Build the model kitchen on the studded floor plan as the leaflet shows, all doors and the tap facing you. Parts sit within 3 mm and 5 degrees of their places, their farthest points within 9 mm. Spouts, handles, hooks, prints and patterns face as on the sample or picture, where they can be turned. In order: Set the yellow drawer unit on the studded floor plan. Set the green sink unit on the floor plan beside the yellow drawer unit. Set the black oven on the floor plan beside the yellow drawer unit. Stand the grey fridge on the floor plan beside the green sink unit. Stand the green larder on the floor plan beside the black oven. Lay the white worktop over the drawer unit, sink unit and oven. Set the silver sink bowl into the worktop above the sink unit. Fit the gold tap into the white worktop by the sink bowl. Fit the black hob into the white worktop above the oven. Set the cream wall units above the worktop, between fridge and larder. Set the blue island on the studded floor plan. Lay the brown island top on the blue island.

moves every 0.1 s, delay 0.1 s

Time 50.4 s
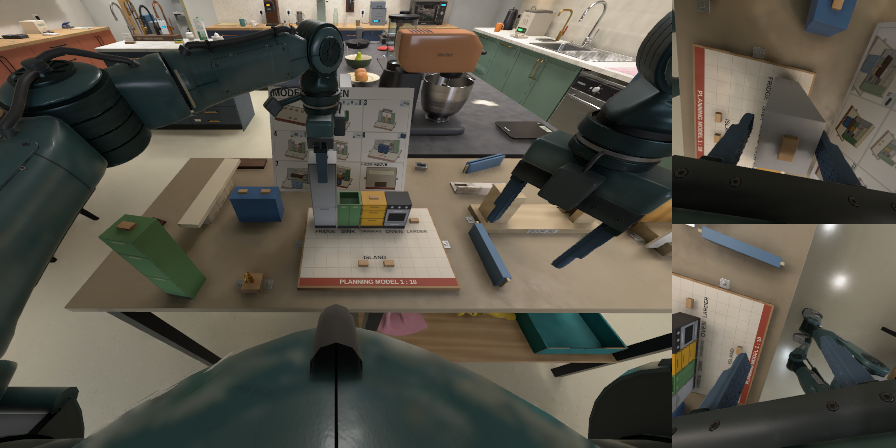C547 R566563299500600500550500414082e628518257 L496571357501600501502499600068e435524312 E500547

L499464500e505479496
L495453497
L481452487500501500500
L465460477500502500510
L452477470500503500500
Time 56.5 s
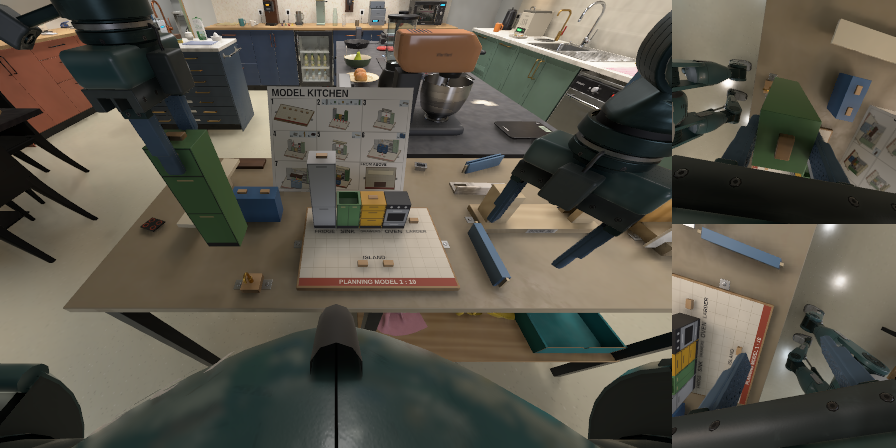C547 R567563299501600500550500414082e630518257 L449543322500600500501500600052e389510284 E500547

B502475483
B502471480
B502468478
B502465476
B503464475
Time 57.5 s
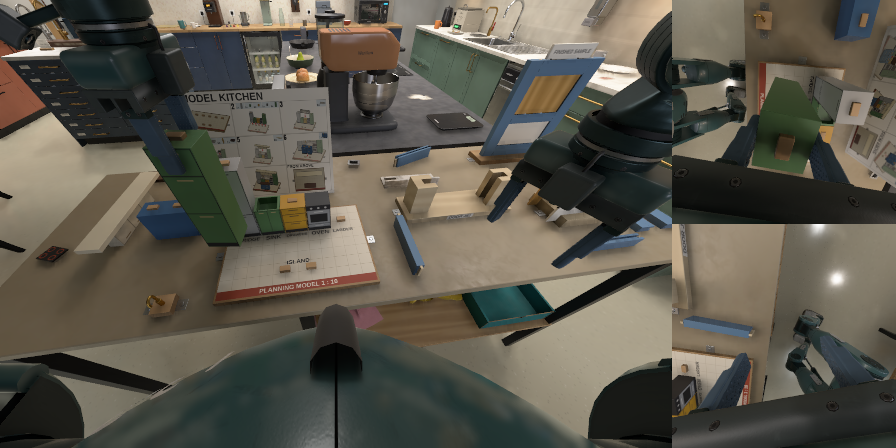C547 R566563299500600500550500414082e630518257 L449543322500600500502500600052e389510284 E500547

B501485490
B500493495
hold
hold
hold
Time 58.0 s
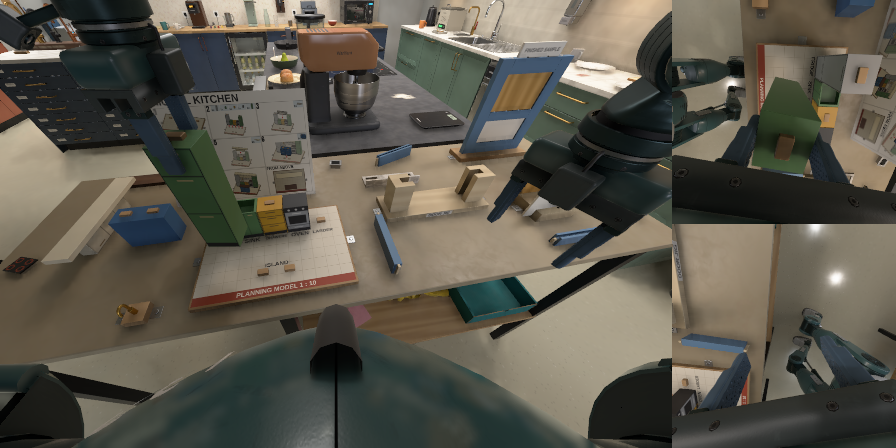C547 R566563299500600500550500414082e628518257 L449543322500600500502500600052e388510283 E500547

hold
hold
hold
hold
L506499504
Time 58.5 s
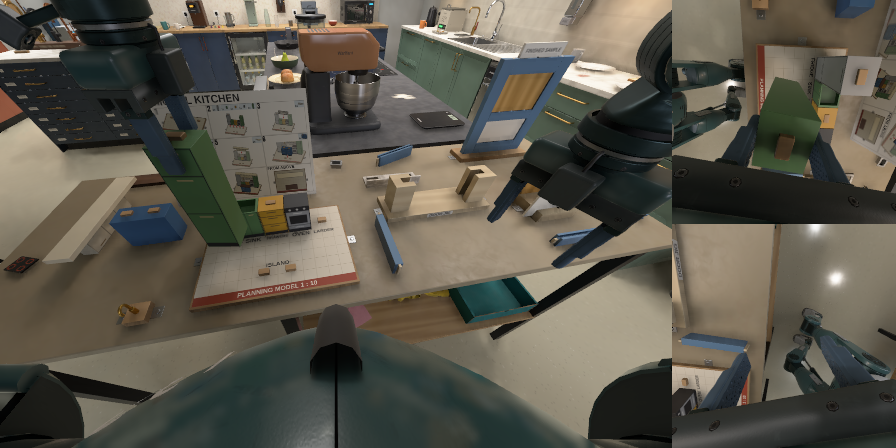C547 R566563299500600500550500414082e628518257 L449543322500600500502500600052e388510283 E500547

L513498510500499500500
L525498520500497500500
L535498529500496500500
L544497535500495500500
L548497538501494500500e550490529
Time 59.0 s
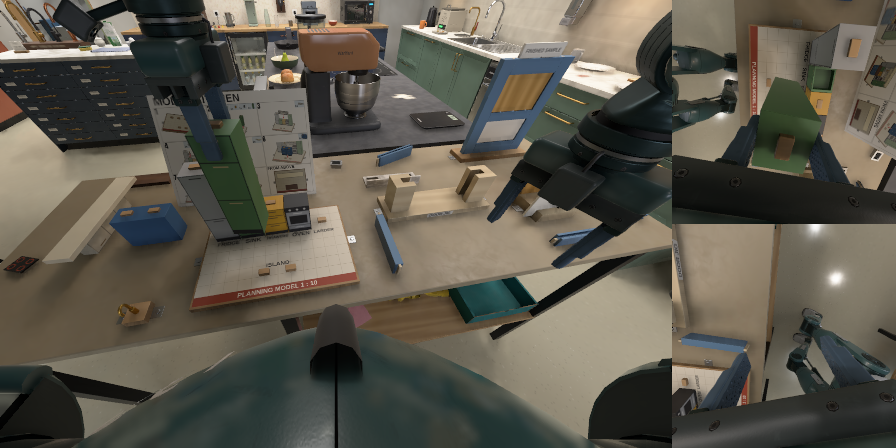C547 R566563299500600500550500414082e628518257 L464542333500600499496501600052e402507294 E500547

L549497539501495500500e554491525
L549497540501495500500e559494523
L550498541501494500500e564498520
L548502539501494500500e566503516
L539515532501496500500e554511512
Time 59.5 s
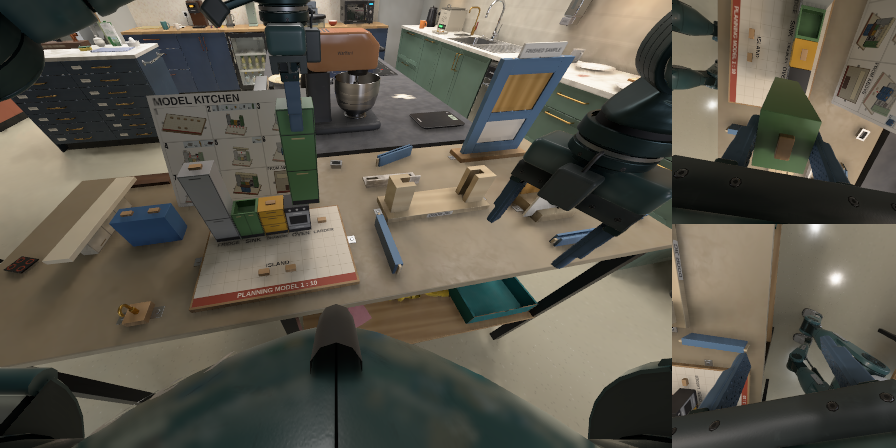C547 R566563299500600500550500414082e628518257 L491542354500600500486500599052e435505306 E500547

L527531522500497500500e534517509
L514542513e511521507
L504545505e495520506
L499536500
L499522499
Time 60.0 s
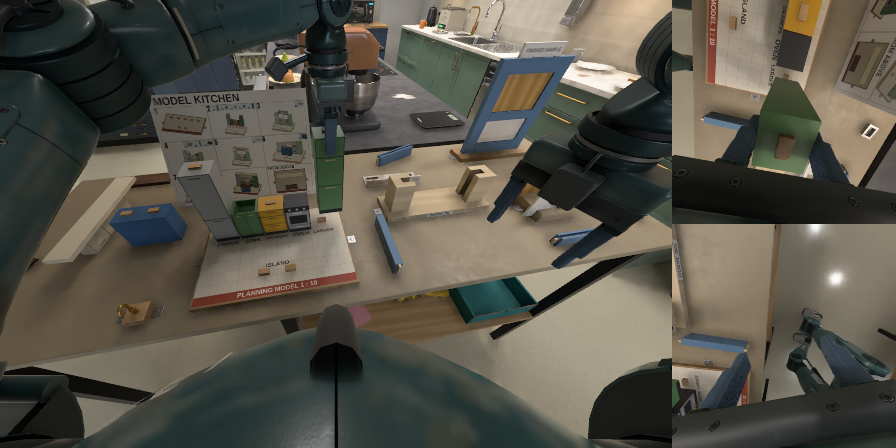C547 R566563299500600500550500414082e628518257 L498562360500600500483500599052e442515310 E500547

L500509499
hold
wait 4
L499498500
hold
hold
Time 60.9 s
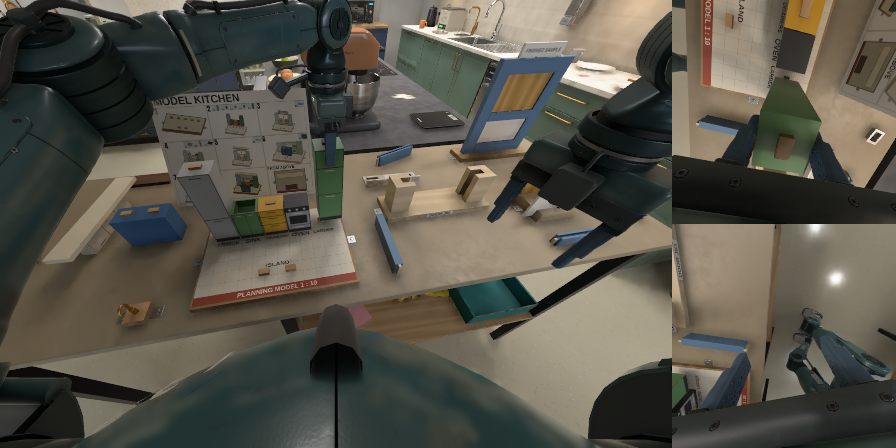C547 R566563299500600500550500414082e628518257 L498565360500600500483500599052e441516310 E500547

hold
L494503498
L489507496501500499500
L487511496
L489512497500501499500
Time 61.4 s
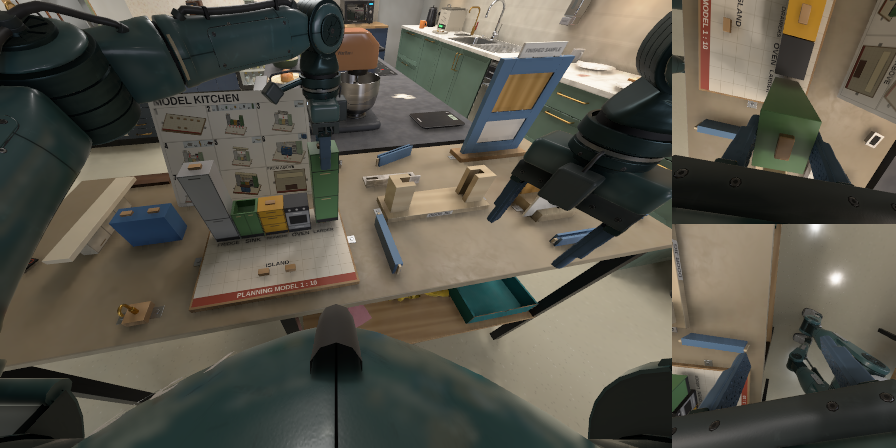C547 R566563299500600500550500414082e628518257 L494567359501600501483499599052e435517310 E500547

L494512498499501500500
L498512499
L499516499
L499520500
L499521501
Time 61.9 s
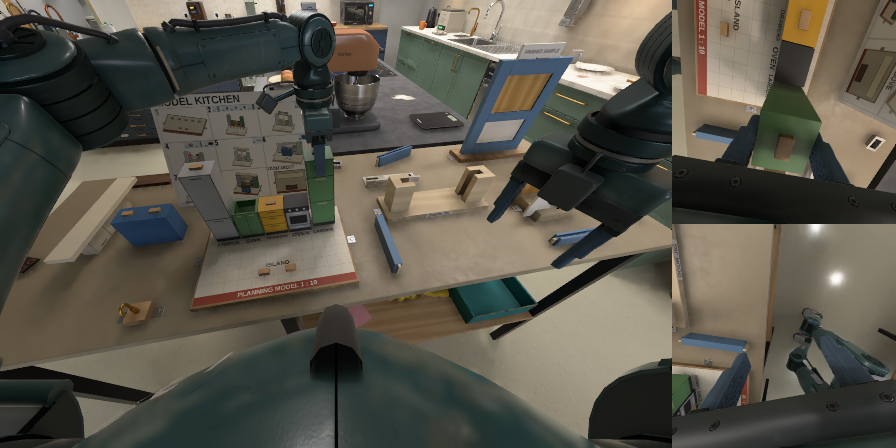C547 R566563299500600501550500414082e628518258 L493570359502600502484499599052e433519311 E500547

hold
hold
hold
L499505500499500500500e499498499
L499496500500500500500
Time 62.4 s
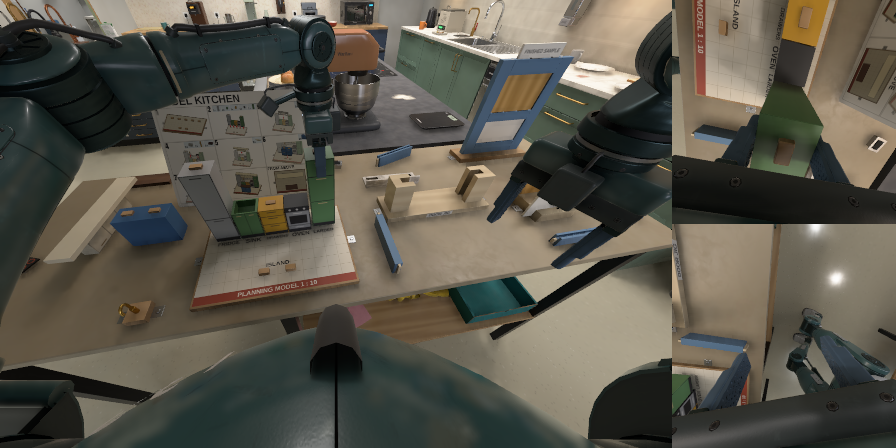C547 R566563299500600501550500414082e628518258 L493570359502600501484499599052e433519311 E500547

L498496500
L498498500499500500500
L499503499
L500506500
L500508500
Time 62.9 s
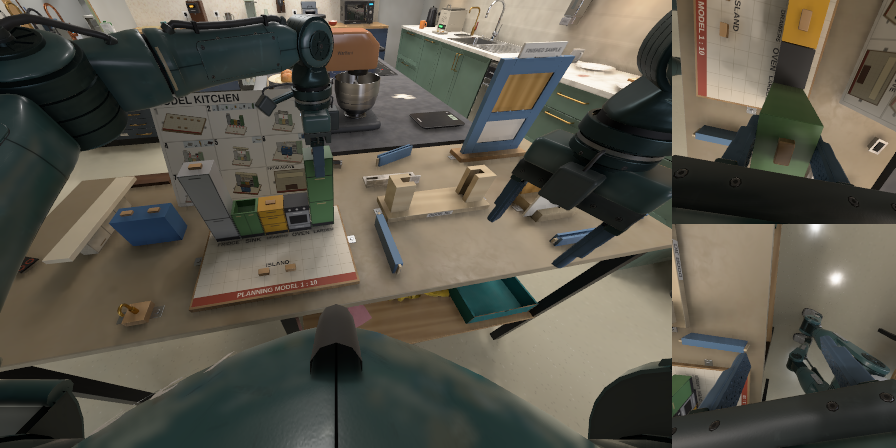C547 R566563299500600500550500414082e628518257 L493571358502600500484500599052e432519310 E500547

L500509500
L500509500
L500509500
L500509500
hold
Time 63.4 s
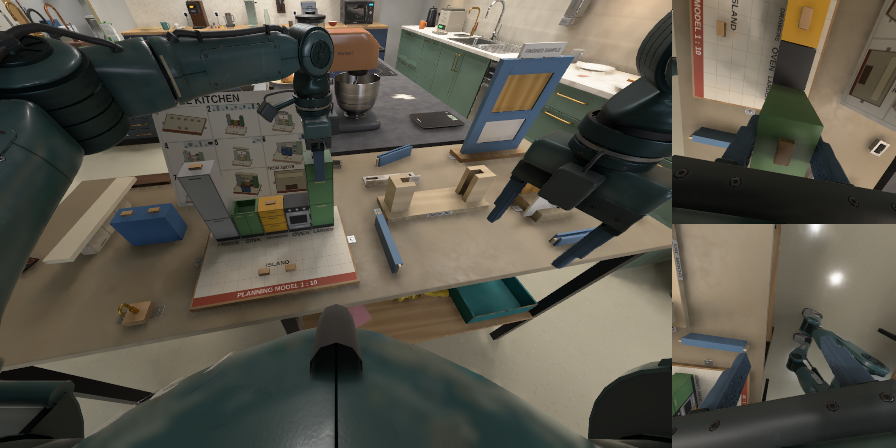C547 R566563299500600501550500414082e628518258 L493573359502600501484500599052e433520311 E500547

hold
R507502505500503500500 L500505500
R515505510500506500500 L500502499501500500516
R529509517500511500500
R540512522500516500500 L500500500
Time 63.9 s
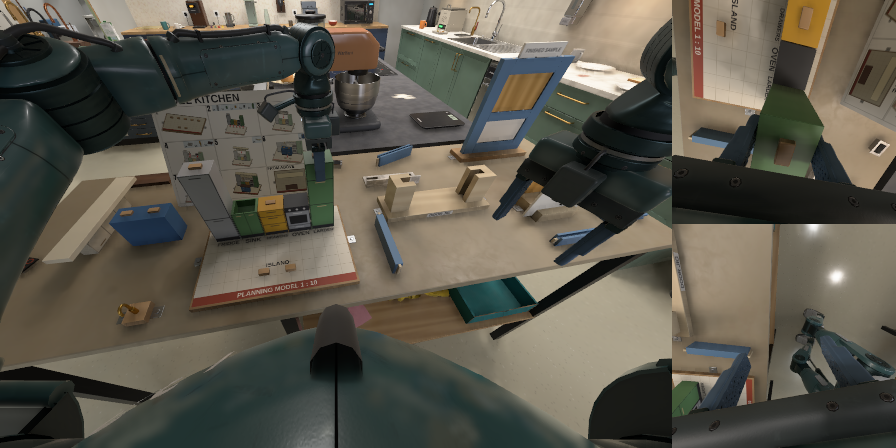C547 R573565303500600501542500409082e630521255 L493573358501600501484499599063e432520311 E500547

R548514527500520500500 L500492500
R553515529500522500500 L501482500
R555516530500522500500 L500468500
R555517531500522500500 L498458498500502500500e504479494
R554516531500522499500e499499504 L488462487500510500500e487479491
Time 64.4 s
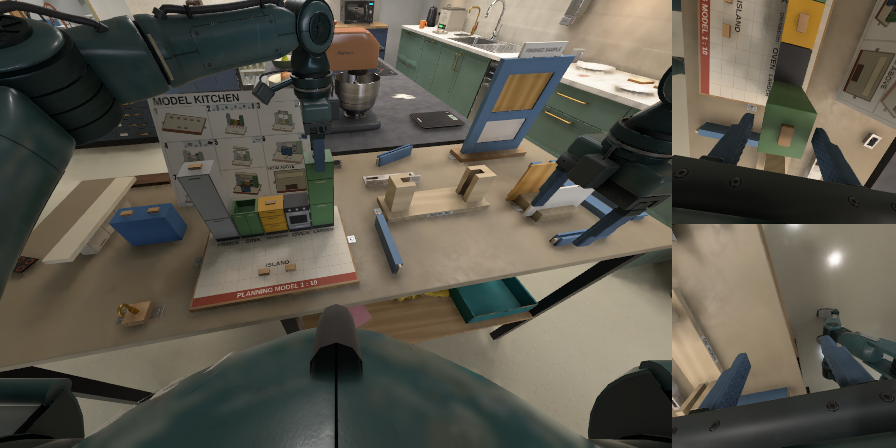C547 R600573318499600500505500400082e632529251 L492561358502600501485499599068e433514309 E500547

R553516530500522499500e498496508 L476474475500518500494e468486489
R551514529500521499500e496496512 L465489466499524500500e453495486
R545513526501519500500e495496515 L461501461499528501500e448502483
R533510520501513500500 L461507459499530501500e448507481
R521506514501509499500 L460508459499531501500e450509478
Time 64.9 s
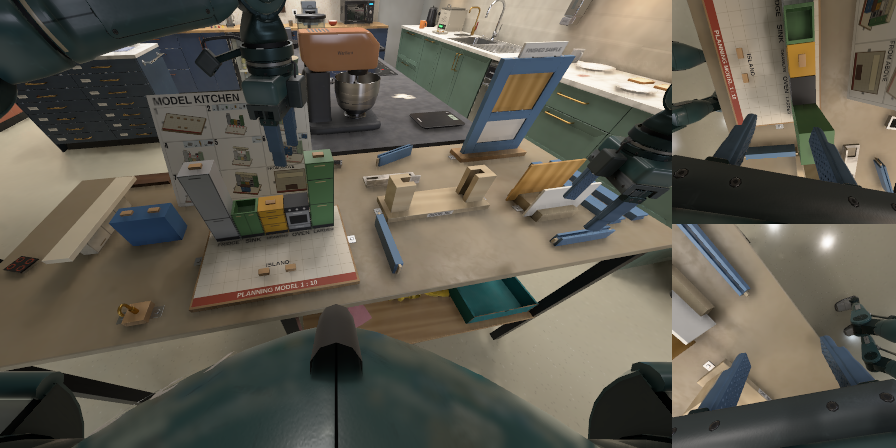C547 R625580331499600499471499404082e630527256 L475555341502600501528499596062e410512301 E500547

R510502507 L459509459499530501500
L461508460499529500500
L461508459499530500500
L461508459500530501500
L460508459500530501500
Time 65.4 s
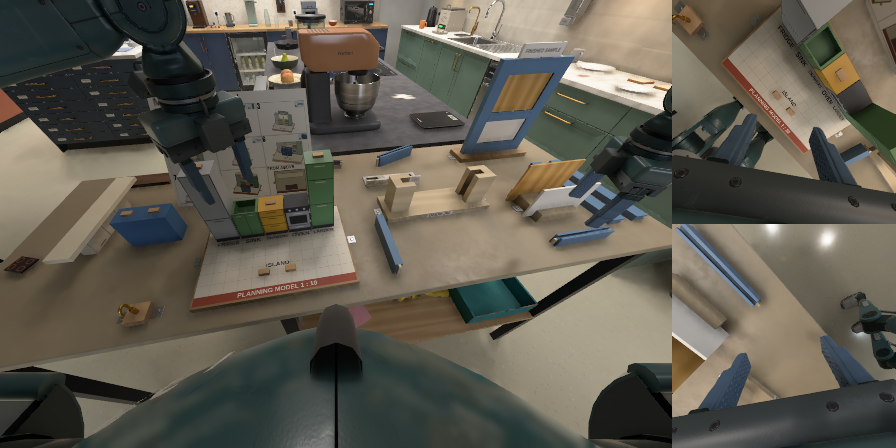C547 R628581333500600500467500406082e630526258 L454559320501600501574499567062e387519286 E500547

L461507460499529501500
L464507463499527501500
L469507467499524501500
L478505476499518500500
L486503485499511500500
